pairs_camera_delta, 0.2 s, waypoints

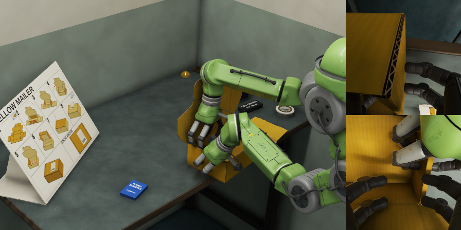R 104 92 1827, -10 88 46, -57 32 -75, 49, tips 19 -30 131, 18 35 135, -18 35 131, -18 -32 130. L 106 166 1808, -34 52 78, -69 42 -58, 6, tips 18 8 127, 18 -14 127, -18 -13 129, -18 8 127. Base. Camera 1876, 3 -86 -50

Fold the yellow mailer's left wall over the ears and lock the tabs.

R: position x=+35 y=-31 z=+17 rotation rx=+1.3 ry=-1.2 rz=+0.6 grip=+11 thumb thumb_x=+0 thumb_y=-2 thumb_z=-1 index index_x=+0 index_y=+7 index_z=-2 middle middle_x=+0 middle_y=+1 middle_z=+0 ring ring_x=+0 ring_y=-2 ring_z=+1 | L: position x=+0 y=+6 z=+3 rotation rx=-0.6 ry=+0.3 rz=+0.1 grip=-6 thumb thumb_x=+0 thumb_y=-4 thumb_z=-2 index index_x=+0 index_y=+7 index_z=-3 middle middle_x=+0 middle_y=+12 middle_z=-6 ring ring_x=+0 ring_y=-12 ring_z=-5 | base forward=+0 left=+0 turn_left=+0.0
